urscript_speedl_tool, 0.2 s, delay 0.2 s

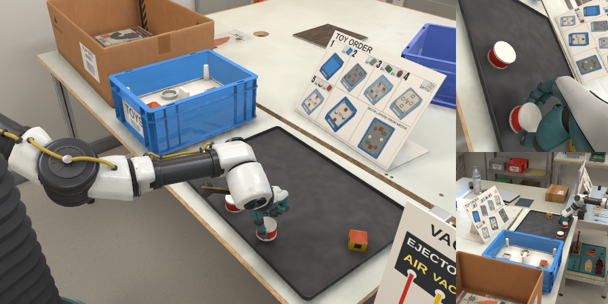R 83 698 690, 17 98 -5, 28 0 96, 40, tips 15 19 124, 24 74 125, 6 73 125, -10 40 61, -21 39 55. Base. Camera 746, 0 58 82, 100 1 0

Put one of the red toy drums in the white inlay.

speedl(in_tool([0.025, 0.079, -0.113, -0.06, 0.07, -0.07]), a=5)
rq_move(188)
set_thumb([0.000, 0.000, 0.000])
set_index([0.000, 0.000, 0.000])
set_middle([0.000, 0.000, 0.000])
set_ring([0.000, 0.005, -0.006])
set_little([-0.002, 0.005, -0.005])
set_base([0.000, 0.000, 0.00])
